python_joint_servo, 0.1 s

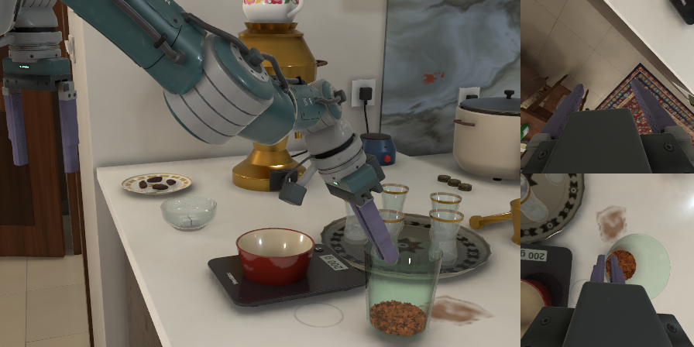R joints 25 37 -21 66 17 -68 50, 402 -442 101, 27 -39 -88, -70 -70 9, 8. L joints 68 11 -85 110 70 -97 97, 242 -1 219, 0 0 -100, 0 -100 0, 80. Torso joints 846. Camera -350 -593 419, 88 40 -27, 41 -91 1
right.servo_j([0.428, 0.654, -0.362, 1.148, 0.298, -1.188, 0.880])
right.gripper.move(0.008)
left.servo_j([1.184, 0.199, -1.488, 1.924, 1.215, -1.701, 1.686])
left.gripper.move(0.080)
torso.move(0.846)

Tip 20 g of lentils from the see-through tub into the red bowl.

right.servo_j([0.424, 0.693, -0.340, 1.254, 0.322, -1.284, 0.878])
right.gripper.move(0.000)
